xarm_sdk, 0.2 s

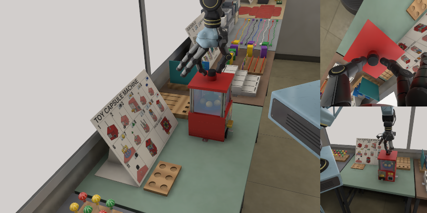R 617 163 293, 0 0 -100, 12 99 0, 36, tips 0 -31 175, 30 124 157, 0 29 178, -30 125 157. Camera -342 672 785, 82 -24 -52, -32 -94 -7
arm.set_servo_cartesian([617.0, 163.1, 292.8, -179.8, -0.2, 173.4])
arm.set_gripper_position(200)
arm.move_thumb(0.0, -30.5, 175.3)
arm.move_index(30.3, 124.4, 157.0)
arm.move_middle(0.0, 28.6, 178.0)
arm.move_ring(-30.3, 124.8, 156.7)

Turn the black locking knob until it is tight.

arm.set_servo_cartesian([617.3, 162.2, 292.7, -180.3, -0.3, 198.9])
arm.set_gripper_position(156)
arm.move_thumb(0.0, -26.5, 175.3)
arm.move_middle(0.0, 23.6, 178.0)
arm.move_ring(-30.3, 124.7, 156.8)
